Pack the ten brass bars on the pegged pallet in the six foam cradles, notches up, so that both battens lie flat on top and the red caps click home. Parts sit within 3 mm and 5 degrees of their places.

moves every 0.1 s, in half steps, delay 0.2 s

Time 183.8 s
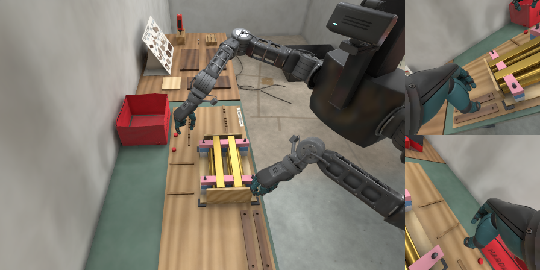C544 R484681448501600501409501458025t515519624i515575626m506543574r490541566e549625535 L553680370499600499599501517037t515479624i523428625m506427626r490460566e648646313

B500500454
B500500471
hold
hold
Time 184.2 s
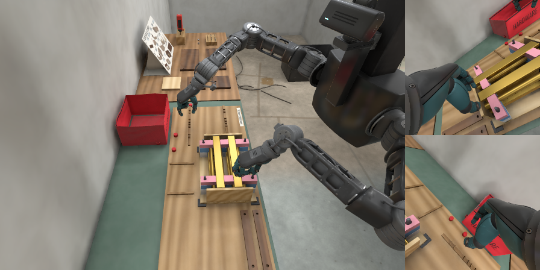C544 R485681475501600500404501472025t515519624i515575626m506543574r490541566e564626552 L541680387499600500600501502037t515479624i523428625m506427626r490460566e626646317

hold
hold
hold
R500500500
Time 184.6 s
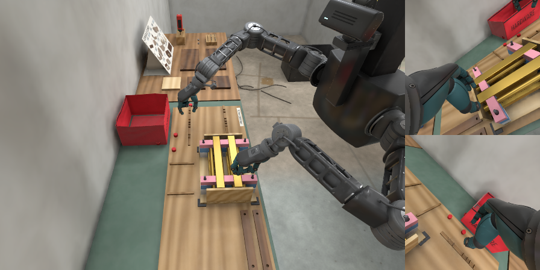C544 R486681476501600501404501473025t515519624i515575626m506543574r490541566e566625553 L541680387499600499600501501037t515479624i523428625m506427626r490460566e623646317

Rt500496501i501506501m500500507
Rt500485502i503516502m499507527
Rt500475500i505525500m498533546
Rt500474498i506523498m499556543
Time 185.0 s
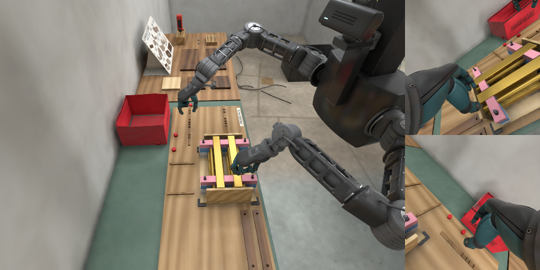C544 R486681476501600501404501473029t515517625i516578626m506543578r490541566e566625553 L541680388499600500600501501037t515479624i523428625m506427626r490460566e623646317

Ri503514497m501551524
Ri504507498m501531505
Rt500497499m501515499
hold
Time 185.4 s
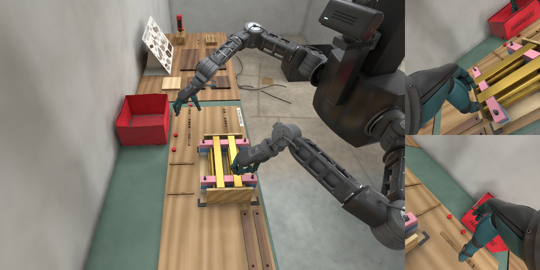C544 R486681476501600501404501473095t515490624i521603625m505596626r490541566e566625553 L541680388499600500600501501037t515479624i523428625m506427626r490460566e623646317

hold
hold
R491512490500494500500t500516501i500488501m500487500 L501512481
R480528480500486500500 L501526458
